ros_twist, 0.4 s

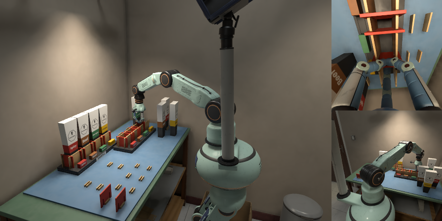R 595 -324 120, 1 -4 -100, 82 -57 3, 0, tips 0 -7 145, 6 1 145, -9 6 147. Base. Camera -100 1114 693, 31 -91 -29, -95 -32 1

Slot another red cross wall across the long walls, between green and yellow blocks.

twist: {linear: {x: 0.003, y: 0.001, z: -0.035}, angular: {x: 0.00, y: 0.00, z: 0.00}}
gripper: {position: 0.025}
thumb: {thumb_x: 0.000, thumb_y: 0.000, thumb_z: 0.000}
index: {index_x: 0.000, index_y: 0.000, index_z: 0.000}
middle: {middle_x: 0.000, middle_y: 0.000, middle_z: 0.000}
cmd_vel: {linear: {x: 0.000, y: 0.000}, angular: {z: 0.000}}
